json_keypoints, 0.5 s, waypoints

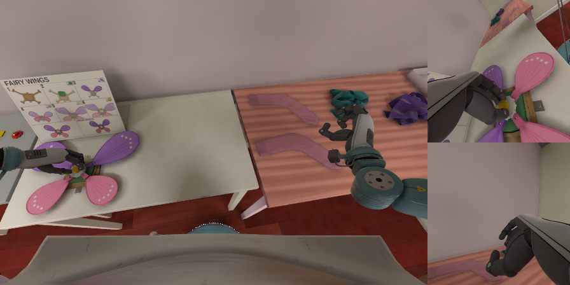R 468 -344 196, 79 20 -57, 55 -64 54, 17, tips 17 25 106, 17 70 108, 6 44 74. L 370 483 46, 0 0 -100, -59 81 0, 17, tips 14 -30 124, 24 -61 125, 6 -62 125. Base. Head 0 60. Camera 167 0 575, 50 0 -87, 0 -100 0
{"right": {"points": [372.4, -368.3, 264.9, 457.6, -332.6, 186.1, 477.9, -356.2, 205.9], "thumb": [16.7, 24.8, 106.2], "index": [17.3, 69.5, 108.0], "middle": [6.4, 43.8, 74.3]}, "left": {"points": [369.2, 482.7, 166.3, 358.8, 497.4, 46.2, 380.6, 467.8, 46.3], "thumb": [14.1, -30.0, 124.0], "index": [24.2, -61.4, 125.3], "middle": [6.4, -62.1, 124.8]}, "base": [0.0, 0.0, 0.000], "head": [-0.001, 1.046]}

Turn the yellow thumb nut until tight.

{"right": {"points": [372.9, -368.3, 264.7, 457.9, -332.5, 185.8, 478.3, -356.1, 205.7], "thumb": [16.7, 24.2, 106.2], "index": [17.0, 69.7, 107.8], "middle": [6.4, 43.9, 74.4]}, "left": {"points": [370.3, 482.7, 165.4, 372.6, 493.1, 45.4, 366.5, 472.2, 45.4], "thumb": [15.9, -45.7, 119.3], "index": [22.8, -55.2, 123.3], "middle": [6.2, -57.1, 122.8]}, "base": [0.0, 0.1, 0.000], "head": [-0.003, 1.045]}
